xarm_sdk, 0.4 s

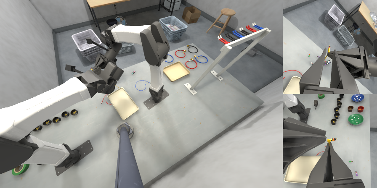R 338 -47 227, -16 83 -54, 98 18 -2, 2. L 321 -29 248, 89 -1 -45, 20 -88 43, 17. Camera -108 -38 626, 38 -28 -88, -59 -81 0
right.set_servo_cartesian([337.9, -46.7, 226.8, -177.8, -57.3, 98.4])
right.set_gripper_position(19)
left.set_servo_cartesian([321.4, -29.2, 248.4, 136.7, -51.6, 49.4])
left.set_gripper_position(192)

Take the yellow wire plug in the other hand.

right.set_servo_cartesian([338.1, -46.7, 226.9, -178.0, -57.3, 98.6])
right.set_gripper_position(0)
left.set_servo_cartesian([329.9, -30.7, 239.9, 136.2, -51.6, 50.1])
